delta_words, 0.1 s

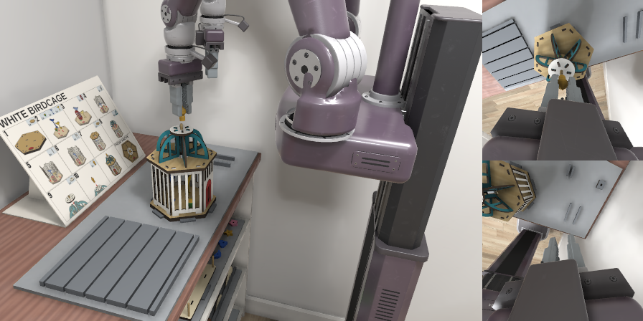R -72 301 1123, 0 100 0, -25 0 97, 20. L -130 341 921, 1 100 -1, 71 0 70, 18. Base. Camera 625, 2 46 89, 100 -4 0

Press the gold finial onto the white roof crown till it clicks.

R left 1 near 1 L near 1 close 18 B500500500
